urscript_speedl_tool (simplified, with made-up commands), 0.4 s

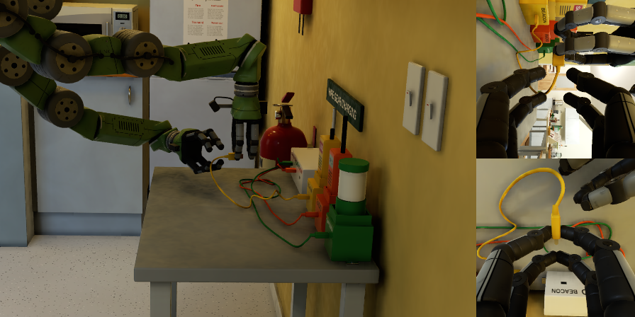R 31 444 1723, 1 100 0, -15 0 99, 3, tips 19 -8 145, 18 10 146, -18 5 145, -18 -4 145. L -45 454 1740, 62 0 -79, -1 -100 0, 24, tips 18 20 146, 18 -20 145, -18 -19 146, -18 19 146. Base. Camera 552, 1 26 97, 100 -3 0

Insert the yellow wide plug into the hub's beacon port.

right: speedl(in_tool([0.000, 0.000, 0.000, 0.00, 0.00, 0.00]), a=5)
right: rq_move(255)
right: set_thumb([0.000, 0.000, 0.000])
right: set_index([0.003, -0.001, -0.002])
right: set_middle([0.000, 0.000, 0.000])
right: set_ring([0.000, 0.000, 0.000])
left: speedl(in_tool([0.001, 0.003, 0.067, -0.05, 0.03, 0.07]), a=5)
left: rq_move(207)
left: set_thumb([0.000, 0.017, 0.009])
left: set_index([0.000, -0.024, 0.010])
left: set_middle([0.000, -0.024, 0.010])
left: set_ring([0.000, 0.027, 0.011])
set_base([0.000, 0.000, 0.000])
